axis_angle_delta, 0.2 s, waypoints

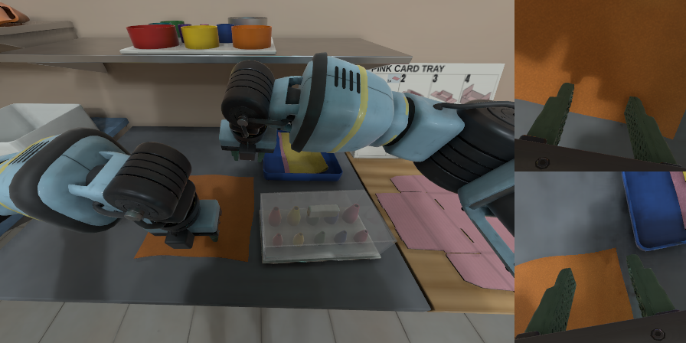R 563 36 112, 44 7 -89, 2 -100 -7, 50. L 380 128 40, 15 0 -99, 3 -100 1, 50. Base. Head 2 44. Camera 215 2 395, 72 2 -70, 3 -100 0

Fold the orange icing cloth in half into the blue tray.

right position: -0.4 2.8 -1.3; rotation: 0.92 -0.37 0.07 1.8
left position: -0.1 0.8 -0.1; rotation: 0.08 -0.99 0.08 0.2
base: 0.1 0.0 0.0
